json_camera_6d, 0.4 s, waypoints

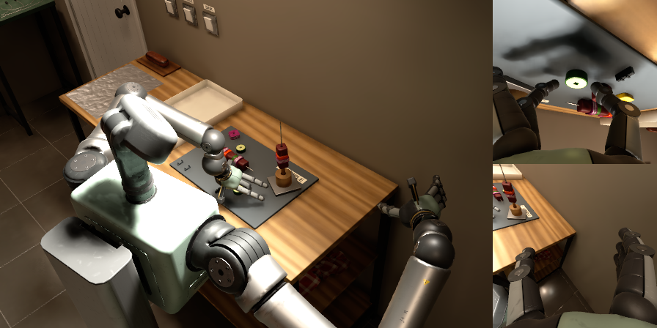R 415 84 1255, 12 -30 95, 91 -35 -23, 126, tips 0 -75 145, 23 74 147, 0 74 147, -23 74 147. L -30 81 1739, 29 36 89, -91 -19 38, 50, tips 0 35 145, 23 -102 129, 0 -33 147, -23 -102 129. Base. Camera 1249, -9 -74 -66
{"right": {"position": [0.415, 0.084, 1.255], "rotation": [-0.399, -0.888, -0.229, 0.909, -0.350, -0.225], "gripper": 0.126, "thumb": [0.000, -0.075, 0.145], "index": [0.023, 0.074, 0.147], "middle": [0.000, 0.074, 0.147], "ring": [-0.023, 0.074, 0.147]}, "left": {"position": [-0.030, 0.081, 1.739], "rotation": [-0.300, 0.915, -0.268, -0.907, -0.188, 0.377], "gripper": 0.050, "thumb": [0.000, 0.035, 0.145], "index": [0.023, -0.102, 0.129], "middle": [0.000, -0.033, 0.147], "ring": [-0.023, -0.102, 0.129]}, "base": [0.000, 0.000, 0.000]}

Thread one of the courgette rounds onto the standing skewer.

{"right": {"position": [0.415, 0.084, 1.255], "rotation": [-0.400, -0.888, -0.228, 0.909, -0.351, -0.226], "gripper": 0.126, "thumb": [0.000, -0.075, 0.145], "index": [0.023, 0.074, 0.147], "middle": [0.000, 0.074, 0.147], "ring": [-0.023, 0.074, 0.147]}, "left": {"position": [-0.029, 0.088, 1.745], "rotation": [-0.301, 0.916, -0.266, -0.907, -0.188, 0.378], "gripper": 0.037, "thumb": [0.000, 0.028, 0.145], "index": [0.023, -0.103, 0.129], "middle": [0.000, -0.028, 0.147], "ring": [-0.023, -0.102, 0.129]}, "base": [0.000, 0.000, 0.000]}
